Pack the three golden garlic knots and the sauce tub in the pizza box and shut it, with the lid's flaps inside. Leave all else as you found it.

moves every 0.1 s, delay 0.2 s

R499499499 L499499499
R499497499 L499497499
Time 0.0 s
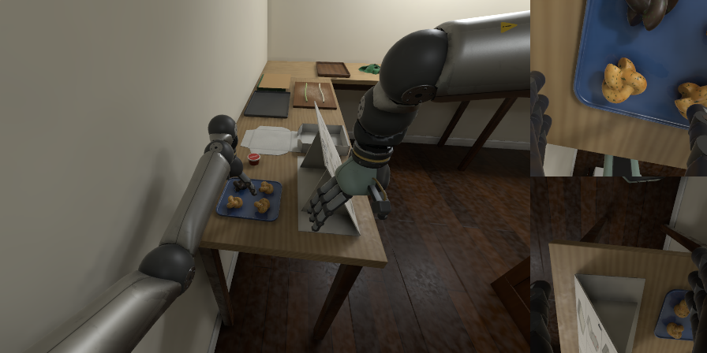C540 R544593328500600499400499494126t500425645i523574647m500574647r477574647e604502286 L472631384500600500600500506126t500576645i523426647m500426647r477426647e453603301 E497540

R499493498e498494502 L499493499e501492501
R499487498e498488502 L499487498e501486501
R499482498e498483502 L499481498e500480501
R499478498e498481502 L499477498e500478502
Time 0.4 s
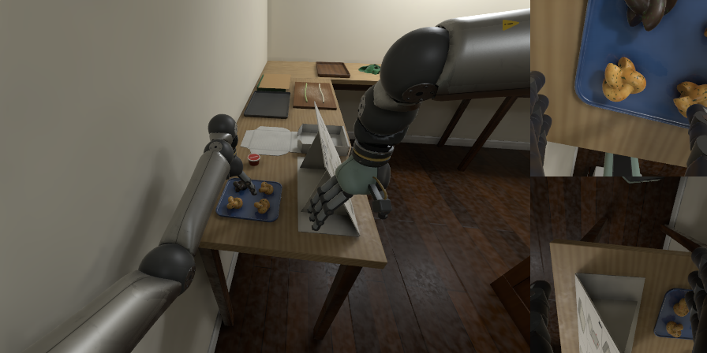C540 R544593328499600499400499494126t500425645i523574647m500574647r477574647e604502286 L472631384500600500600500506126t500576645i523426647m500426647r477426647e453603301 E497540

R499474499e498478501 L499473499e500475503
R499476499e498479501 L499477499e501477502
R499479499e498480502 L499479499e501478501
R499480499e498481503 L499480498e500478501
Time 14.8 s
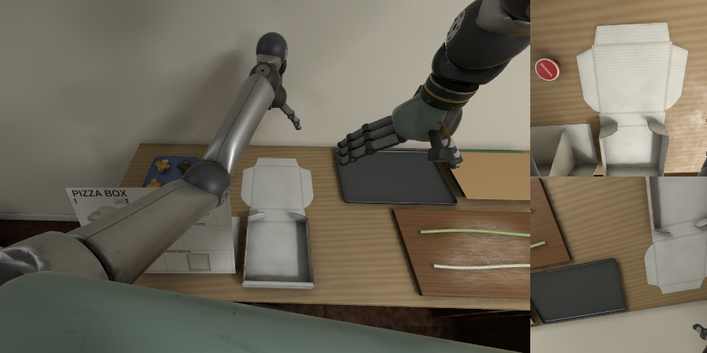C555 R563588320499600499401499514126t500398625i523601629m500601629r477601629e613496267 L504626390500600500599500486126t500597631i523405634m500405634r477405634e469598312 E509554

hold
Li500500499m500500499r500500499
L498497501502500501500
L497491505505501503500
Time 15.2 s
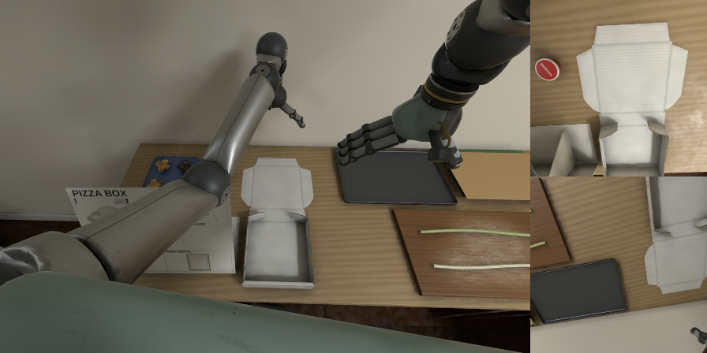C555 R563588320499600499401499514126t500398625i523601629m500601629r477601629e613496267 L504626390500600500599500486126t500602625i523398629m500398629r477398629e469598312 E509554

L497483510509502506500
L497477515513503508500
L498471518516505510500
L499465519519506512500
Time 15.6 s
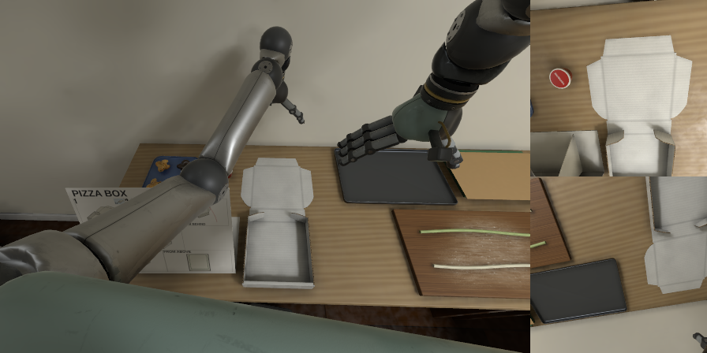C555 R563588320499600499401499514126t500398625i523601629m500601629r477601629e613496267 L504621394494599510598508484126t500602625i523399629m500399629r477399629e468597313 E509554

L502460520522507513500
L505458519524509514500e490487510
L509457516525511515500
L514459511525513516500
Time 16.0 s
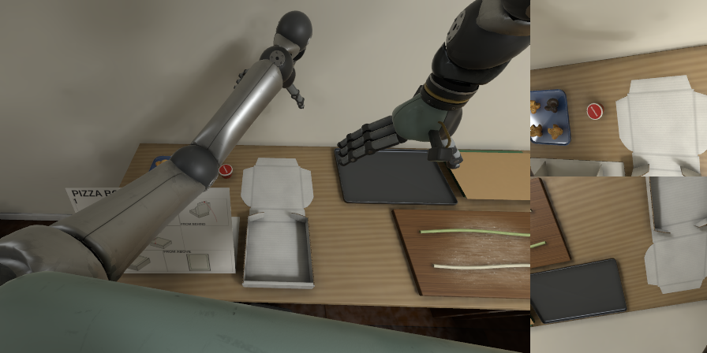C555 R563588320499600499401499514126t500398625i523601629m500601629r477601629e613496267 L504605403478589540593532481126t500602625i523399629m500399629r477399629e463592318 E509554

L516464507524514517500
L518471502522516517500
L517482498520517517500e482482510
L515492495517517518500e482481509
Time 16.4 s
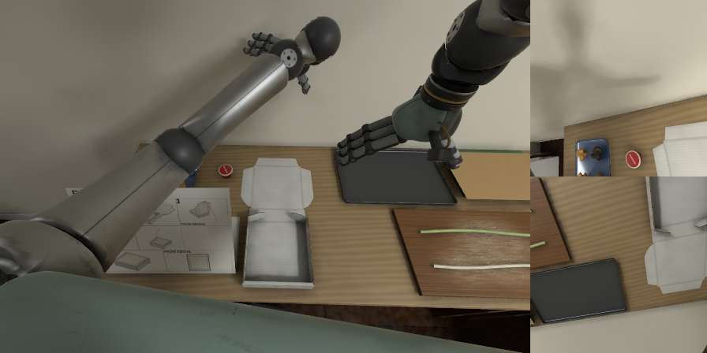C555 R563588320499600499401499514126t500398625i523601629m500601629r477601629e613496267 L511588409470561574577561481126t500602625i523399629m500399629r477399629e455585323 E509554

L510504492513517517500e480481508
L505514490509516517500e479483507
L498521490505514517500e481484505
L491527490503513517500e481483504
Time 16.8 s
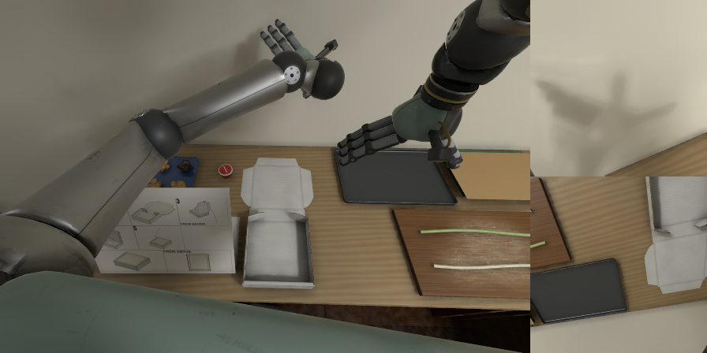C555 R563588320499600499401499514126t500398625i523601629m500601629r477601629e613496267 L517586407480533592552584481126t500602625i523399629m500399629r477399629e446577327 E509554

L484530491501511516500e481483503
L479530492498508515500e484487502
L477528492497506513500e486489501
L477525493497505511500e487489501
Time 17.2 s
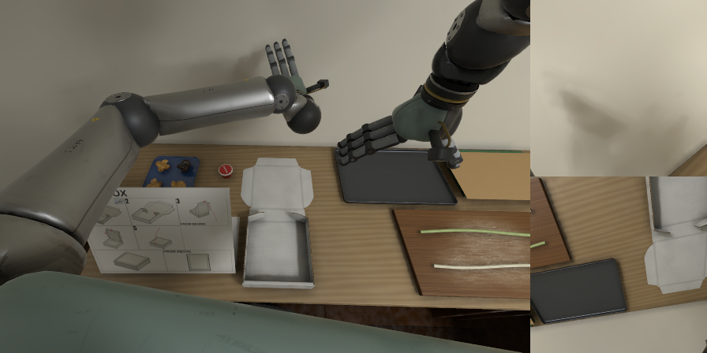C555 R563588320499600499401499514126t500398625i523601629m500601629r477601629e614496267 L512601403490526596522595477126t500602625i523399629m500399629r477399629e436569329 E509554

L479520494497503509500e491492501
L483514495497502506500e494493500
L489508496498501504500
L494503498
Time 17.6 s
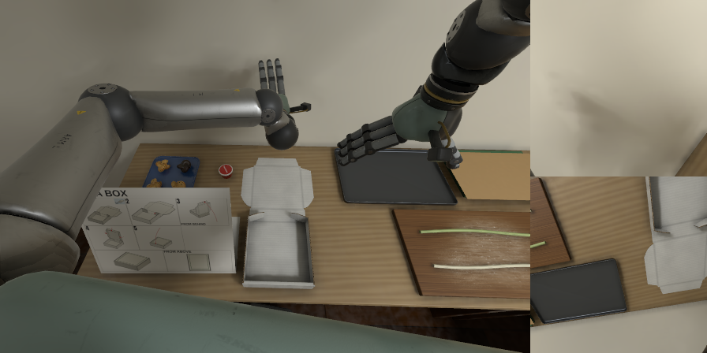C555 R563588320499600499401499514126t500398625i523601629m500601629r477601629e614496267 L504610400492528596507596472126t500602625i523399629m500399629r477399629e431565329 E509554

hold
hold
hold
hold
hold
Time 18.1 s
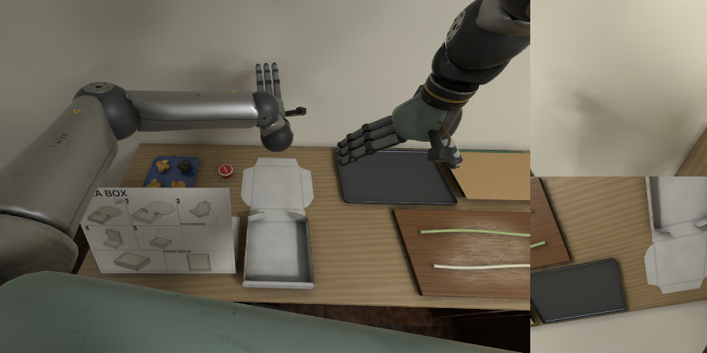C555 R563588320499600499401499514126t500398625i523601629m500601629r477601629e614496267 L502611400492529595505596472126t500602625i523399629m500399629r477399629e430565329 E509554

L500498497
L500498496
L499498497
hold
hold
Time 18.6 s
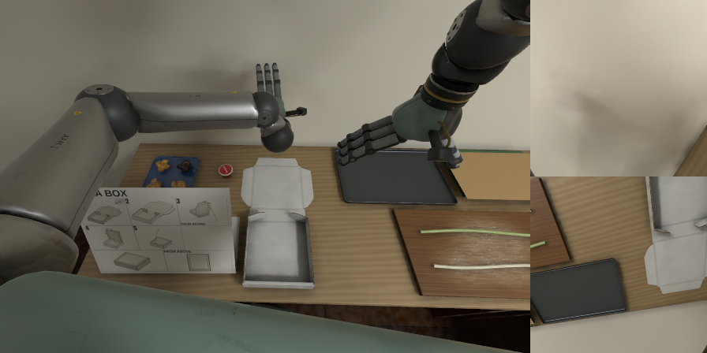C555 R563588320499600499401499514126t500398625i523601629m500601629r477601629e614496267 L502611400492529595505596471126t500602625i523399629m500399629r477399629e430566329 E509554

R499517499501499501500t500502501i500499501m500499501r500499501 L492518497490505513500t500499501i500501501m500501501r500501501e495503499
R499535499501497502500t500505504i500495503m500495503r500495503 L485536495480511526500t500495504i500505503m500505503r500505503
R500541499500496503500t500508507i500491505m500491505r500491505 L482540494478513527500t500492507i500509505m500509505r500509505
R500539501501497503500t500511509i500488507m500488507r500488507 L482535494480513524500t500489509i500512507m500512507r500512507
R500540500501497503500t500511509i500488508m500488508r500488508e511531516 L479537491478515524500t500489510i500512508m500512508r500512508e494487502
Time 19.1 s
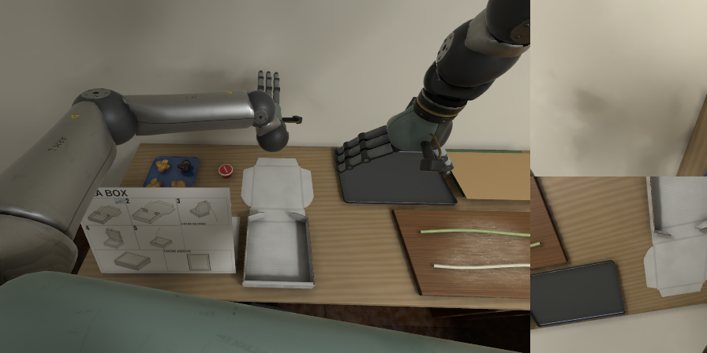C555 R563596320498600500401498512126t500399626i523600630m500600630r477600630e615500270 L499620399493541591484589458126t500601626i523400630m500400630r477400630e428567329 E509554

R499539499501496502500t500511509i500488508m500488508r500488508 L476536490477517523500t500489509i500512508m500512508r500512508e493487500
R497540501501497502500t500510507i500495503m500495503r500495503 L475533490477517520500t500489508i500511508m500511508r500511508e491489500
R494539505501497502500t500504503i500495503m500495503r500495503e503533518 L475529490479516517500t500488507i500511507m500511507r500511507e491494498
R492537508501497502500t500505503i500497502m500497502r500497502 L474527490478518516500t500488507i500511505m500511505r500511505
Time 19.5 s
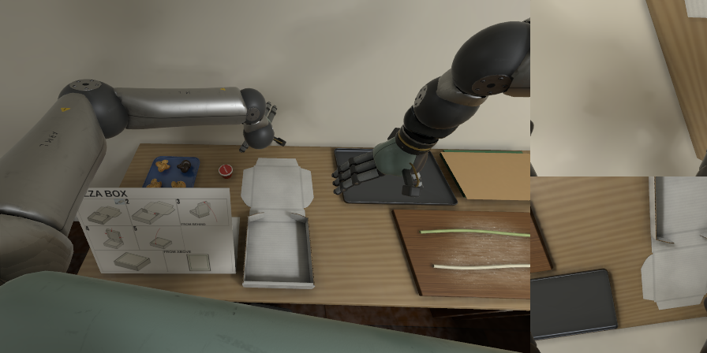C555 R563616320493600500400493506126t500411637i523584640m500584640r477584640e619514277 L489639394492568573439554442126t500589637i523416640m500416640r477416640e423562328 E509554

R491535510501498502500t500506503i500498501m500498501r500498501 L472528490476520515500t500488505i500512503m500512503r500512503
R489531513t500500501i500501500m500501500r500501500 L470526489475522513500t500490503i500511501m500511501r500511501
R486528515501499501500t500501500i500501500m500501500r500501500 L468524486473525510500t500492501i500510500m500510500r500510500
R482526518t500511505i500494503m500494503r500494503 L469518487474525507500i500509500m500509500r500509500
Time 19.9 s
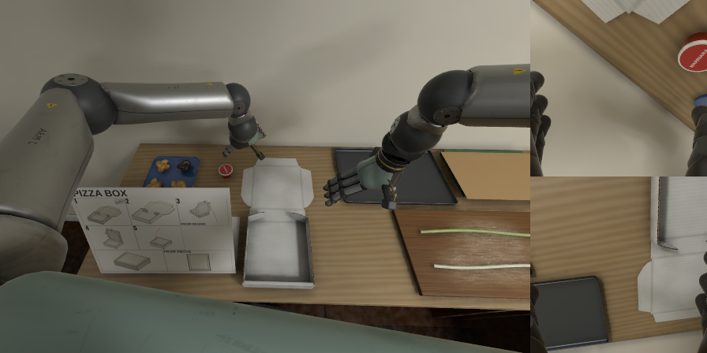C555 R559632324490600500401490503126t500417640i523581642m500581642r477581642e618526286 L477652390491587548415518451126t500576644i523430646m500430646r477430646e420560327 E509554

R481524520t500501500i500498501m500498501r500498501 L473513488477524503500t500496500i500510500m500510500r500510500
R481523521t500499500 L478506487477524499500t500494500i500510500m500510500r500510500e505491502
R483520520 L482499487479524497500t500491500i500511500m500511500r500511500e509489504
R490511511 L491496492487515497500t500489500i500511500m500511500r500511500
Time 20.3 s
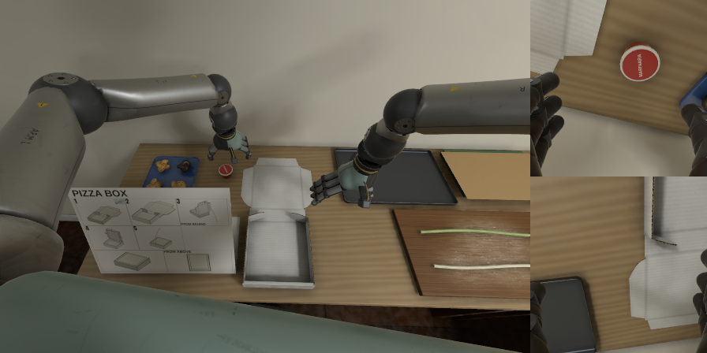C555 R552644333490600500401490502126t500421642i523579643m500579643r477579643e609533296 L465660384495599516401498484110t500569645i523442646m500442646r477442646e418558327 E509554

R497503502i500501500m500501500r500501500 L498498495t500489500i500506500m500506500r500506500
Lt500490500i500505500m500505500r500505500
R501499497500500501500 Lt500490499
Lt500490499
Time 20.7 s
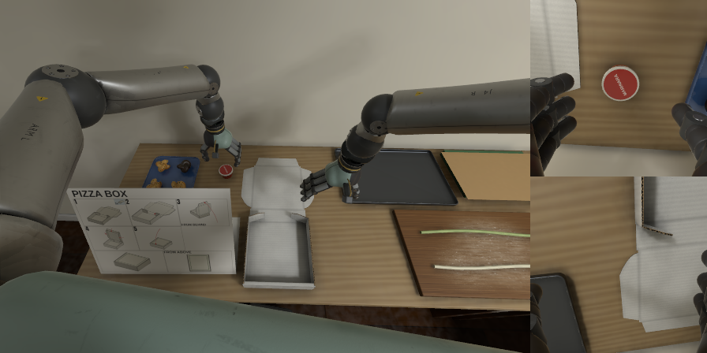C555 R549649337490600501401490502126t500418641i523581643m500581643r477581643e606536298 L462659381500600500400500502088t500558645i523452646m500452646r477452646e419556327 E509554

Lt500494500i500506500m500506500r500506500
Lt500501500i500501500m500501500r500501500
Lt500499500
R500498498 Lt500497500
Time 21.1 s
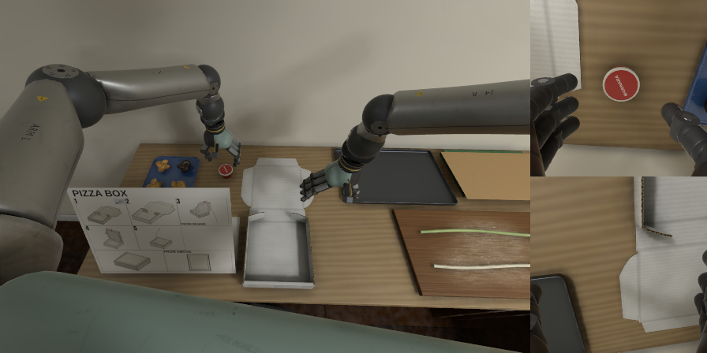C555 R549649337489599500401489502126t500418641i523581643m500581643r477581643e606536298 L462659381500600500400500502075t500549645i523456646m500456646r477456646e419557328 E509554

R500498497 L500499499
hold
hold
hold
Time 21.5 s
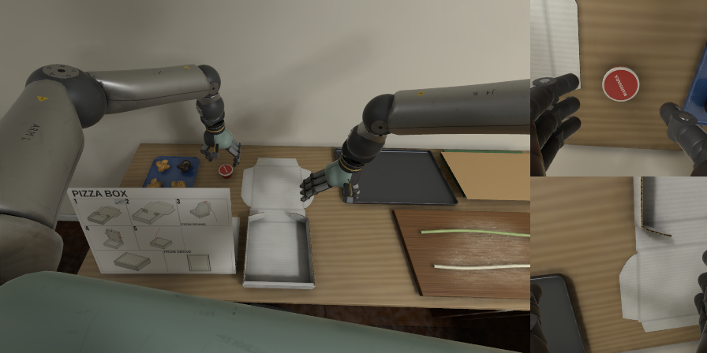C555 R549649337489599500401489502126t500418641i523581643m500581643r477581643e606536298 L462659381500600500400500502075t500548645i523456646m500456646r477456646e419557328 E509554

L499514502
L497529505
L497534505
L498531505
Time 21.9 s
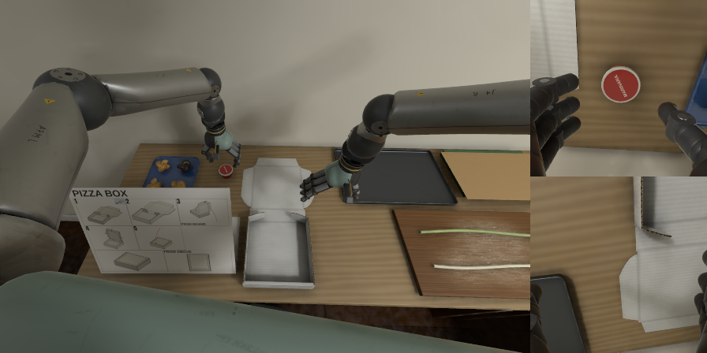C555 R549649337489599500401489502126t500418641i523581643m500581643r477581643e606536298 L461666382500600500400500502074t500547645i523455646m500455646r477455646e422561328 E509554

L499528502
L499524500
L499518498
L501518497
